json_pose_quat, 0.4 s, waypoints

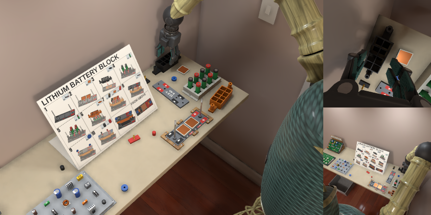R 747 -462 922, 13 -5 -99, -97 21 -14, 64. Camera 238 683 1964, 28 -60 -75, -91 -42 0
{"arm": {"position": [0.747, -0.462, 0.922], "rotation": [0.036, -0.627, 0.776, -0.062], "gripper": 0.064}}

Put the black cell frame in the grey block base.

{"arm": {"position": [0.754, -0.476, 0.921], "rotation": [0.045, -0.575, 0.815, -0.063]}}
